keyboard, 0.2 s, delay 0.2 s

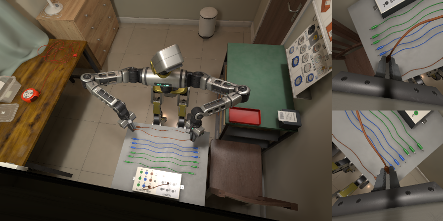R -324 1116 454, 20 92 -32, -62 -13 -77, 11. L 71 1110 369, -12 90 -42, -67 24 71, 11. Base. Camera 1265, -8 88 46, 100 9 0

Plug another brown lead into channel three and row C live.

R> d10 r2 s37 k5 e4 l9 x11 L> a29 r1 s33 k5 q7 j9 x11
